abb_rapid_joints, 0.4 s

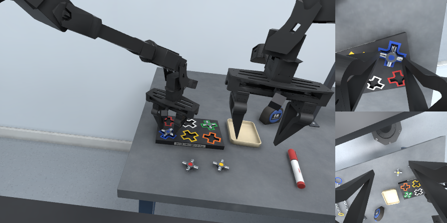R joints 62 30 69 4 81 64, 283 -24 190, -6 4 -100, 5 100 3, 66. L joints 39 49 66 0 63 10, 485 131 30, 2 -2 -100, 48 88 0, 41. Camera -30 131 410, 85 1 -53, 7 -99 9
T_ROB_R: MoveAbsJ [61.7,29.9,69.2,4.1,80.7,64.1], vmax, fine, tool0;
T_ROB_R: g_MoveTo 66.0;
T_ROB_L: MoveAbsJ [38.6,49.2,65.8,0.0,63.4,9.7], vmax, fine, tool0;
T_ROB_L: g_MoveTo 40.9;

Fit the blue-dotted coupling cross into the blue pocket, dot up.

T_ROB_L: MoveAbsJ [38.6,49.5,65.8,0.0,63.4,9.7], vmax, fine, tool0;
T_ROB_L: g_MoveTo 36.0;
